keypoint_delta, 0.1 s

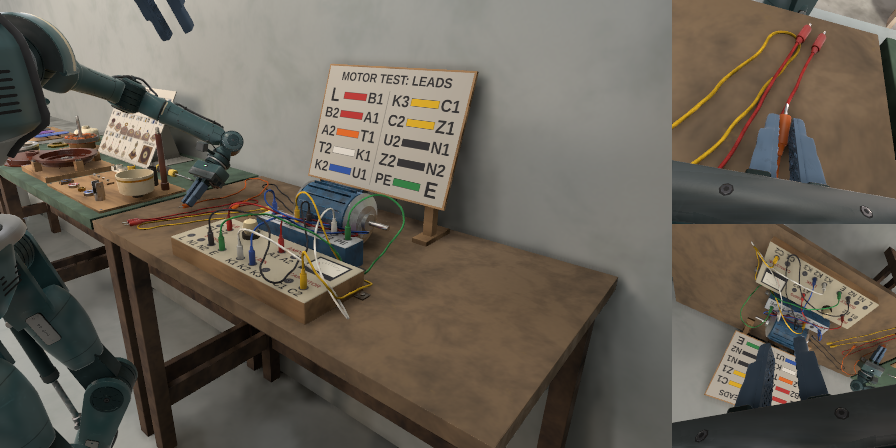R -203 -12 645, 31 87 38, -95 31 8, 20. L -406 425 1240, -50 65 -57, -75 0 66, 11. Base. Camera 456, 0 37 93, 100 0 0

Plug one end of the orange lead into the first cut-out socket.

R500500499 L500439489519516503503516518 B500500500
